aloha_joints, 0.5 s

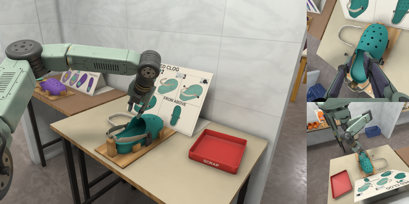R joints -29 113 88 107 96 101 -72, 742 -122 160, 39 36 -85, 3 -93 -38, 32. Torso joints 607. Base. Camera 29 -409 527, 88 26 -40, 29 -96 1
[-0.514, 1.964, 1.536, 1.861, 1.670, 1.765, -1.262, 0.26, 0.607, 0.000, 0.000, 0.000]

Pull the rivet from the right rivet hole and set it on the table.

[-0.055, 1.996, 1.849, 1.650, 1.689, 2.011, -2.076, 0.26, 0.606, 0.000, 0.000, 0.000]
